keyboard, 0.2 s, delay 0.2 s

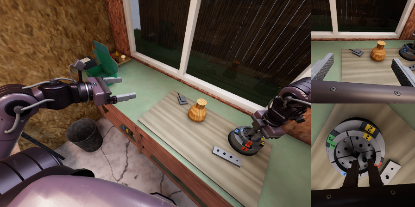R 456 519 272, 0 100 0, 1 0 -100, 16. L -118 300 360, 78 31 54, 58 -4 -81, 110. Base. Camera 637, 0 74 68, 100 0 0

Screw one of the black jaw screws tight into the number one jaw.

R> a1 f9 s1 q17
